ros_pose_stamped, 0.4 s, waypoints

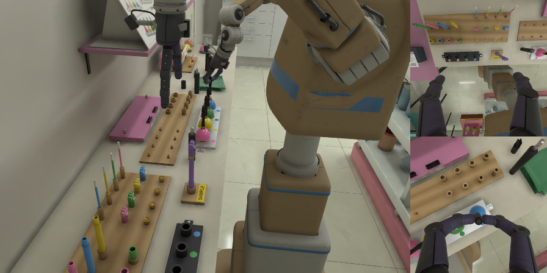R 318 -465 142, 35 -21 -91, -50 -87 0, 8, tips 0 -13 129, 0 12 129. L 341 225 409, 0 0 -100, 0 -100 0, 126, tips 0 75 146, 0 -74 147. Base. Camera 216 854 677, 7 -85 -52, -99 -10 3
right_pose: {position: {x: 0.3180, y: -0.4653, z: 0.1420}, orientation: {x: 0.945, y: -0.254, z: 0.200, w: 0.055}}
right_gripper: {position: 0.0084}
right_thumb: {thumb_x: 0.0000, thumb_y: -0.0129, thumb_z: 0.1290}
right_index: {index_x: 0.0000, index_y: 0.0121, index_z: 0.1292}
left_pose: {position: {x: 0.3415, y: 0.2246, z: 0.4089}, orientation: {x: -1.000, y: 0.000, z: 0.001, w: 0.000}}
left_gripper: {position: 0.1261}
left_thumb: {thumb_x: 0.0000, thumb_y: 0.0746, thumb_z: 0.1460}
left_index: {index_x: 0.0000, index_y: -0.0740, index_z: 0.1466}
base: {forward: 0.0000, left: 0.0000, turn_left: 0.000}

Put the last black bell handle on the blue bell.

right_pose: {position: {x: 0.3176, y: -0.4648, z: 0.1295}, orientation: {x: 0.945, y: -0.254, z: 0.200, w: 0.055}}
right_gripper: {position: 0.0000}
right_thumb: {thumb_x: 0.0000, thumb_y: -0.0060, thumb_z: 0.1250}
right_index: {index_x: 0.0000, index_y: 0.0002, index_z: 0.1230}
base: {forward: 0.0000, left: -0.0001, turn_left: 0.000}
